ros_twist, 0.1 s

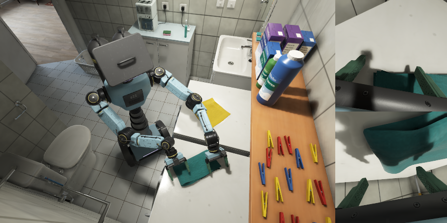R 660 51 910, 78 -2 -62, 3 100 0, 105. L 741 284 900, 70 -8 -71, -15 -99 -3, 107. Camera 901 -129 1975, -53 26 -81, 47 88 -3

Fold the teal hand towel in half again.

right_twist: {linear: {x: 0.000, y: -0.001, z: 0.000}, angular: {x: 0.00, y: 0.00, z: 0.00}}
right_gripper: {position: 0.105}
left_twist: {linear: {x: -0.022, y: -0.047, z: 0.003}, angular: {x: -0.34, y: 0.09, z: 0.07}}
left_gripper: {position: 0.110}
